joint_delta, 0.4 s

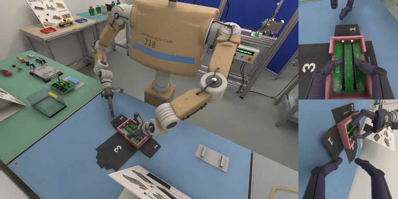R joints 3 40 -38 113 -15 -21 35, 398 -127 62, 63 62 -46, 33 33 89, 30, tips 0 -23 146, 0 24 146. L joints 71 8 -96 50 -54 25 118, 419 18 24, -17 -60 -79, -96 27 0, 28, tips 0 23 145, 0 -22 146. Torso joints 582. Base. Camera 794 249 682, -66 -28 -69, -44 90 6

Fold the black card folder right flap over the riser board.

R531500488478446452534503t500497500i500501500 L496497497496503498499485t500488496i500518494 B500500500
